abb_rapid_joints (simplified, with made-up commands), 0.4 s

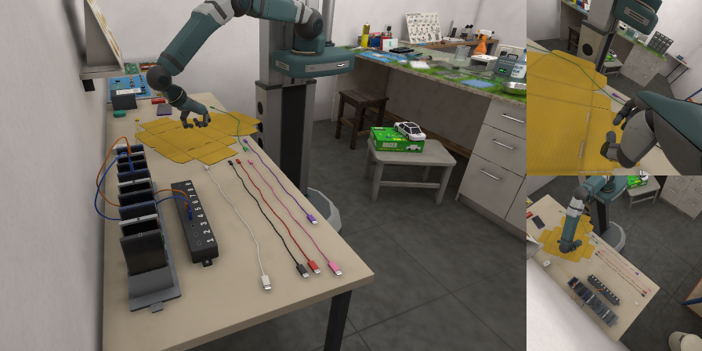R joints 78 68 63 85 -156, 138 -502 93, -24 -4 -97, 12 99 -7, 6, tips 18 32 107, 18 62 108, 6 44 74. Torso joints 685. Base. Camera 1237 -756 556, -77 37 -51, 43 90 0
MoveAbsJ [78.0,68.0,62.6,84.9,-156.3], v10, fine, tool0;
g_MoveTo 6.5;
Set_thumb [18.1,31.6,106.6];
Set_index [17.9,62.4,107.6];
Set_middle [6.1,43.6,73.8];
Set_torso [685.2];
Set_base [0.0,0.0,0.0];

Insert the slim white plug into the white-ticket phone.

g_MoveTo 6.3;
Set_thumb [17.9,31.1,106.4];
Set_index [17.9,62.2,107.5];
Set_middle [5.9,43.6,73.9];
Set_base [108.1,-1.8,-1.8];
